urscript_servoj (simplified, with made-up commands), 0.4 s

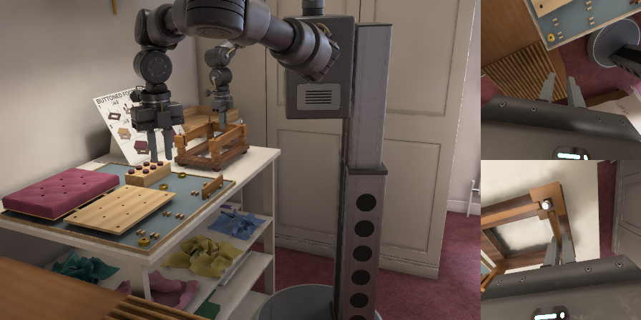R joints 102 64 -125 125 -68 -8 -9, 378 -410 110, -1 0 -100, -39 -92 0, 7. L joints 126 57 -125 121 -77 14 94, 430 400 255, 0 0 -100, -83 -56 0, 24. Torso joints 779. Base. Camera 167 1342 575, 8 -94 -33, -100 -7 -3
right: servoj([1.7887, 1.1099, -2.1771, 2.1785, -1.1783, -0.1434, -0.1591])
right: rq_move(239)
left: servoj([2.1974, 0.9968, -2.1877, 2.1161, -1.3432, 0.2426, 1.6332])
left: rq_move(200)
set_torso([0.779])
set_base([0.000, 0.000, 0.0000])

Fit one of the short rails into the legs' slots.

right: servoj([1.7885, 1.1105, -2.1771, 2.1782, -1.1774, -0.1437, -0.1609])
right: rq_move(200)
set_base([0.000, 0.000, -0.0001])
